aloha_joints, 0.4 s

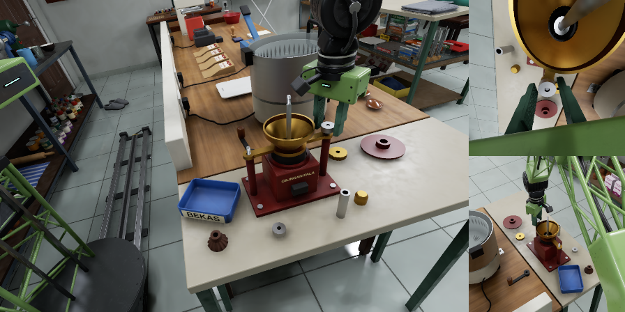R joints 2 59 90 0 31 -44, 950 -25 143, 0 0 -100, -67 75 0, 36. Torso joints 875. Base. Camera 788 -480 461, -8 78 -62, 99 0 -13
[0.030, 1.023, 1.577, 0.009, 0.541, -0.767, 0.35, 0.875, 0.000, 0.000, 0.000]

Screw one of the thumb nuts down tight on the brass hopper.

[0.029, 1.024, 1.576, 0.007, 0.545, -1.435, 0.35, 0.875, 0.000, 0.000, 0.000]
